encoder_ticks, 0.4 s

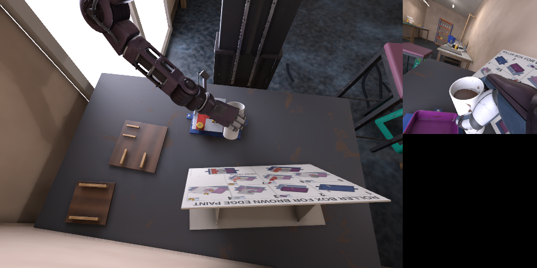R joints 17 50 -77 105 97 -18 -52, 237 -37 110, -22 38 -90, 42 87 26, 46, tips 13 10 104, 18 68 105, 3 70 105, -11 69 102, -23 65 92. Torso joints 902. Base. Camera 574 -94 694, -41 -7 -91, -13 99 -1
2241,2620,1174,3239,3154,1843,1458,46,13,10,104,18,68,105,3,70,105,-11,69,102,-23,65,92,902,0,0,2048

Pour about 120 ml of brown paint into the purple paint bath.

2131,2607,1241,3231,3176,1933,1223,32,13,22,103,18,62,105,3,65,105,-11,67,102,-23,65,92,902,0,0,2048
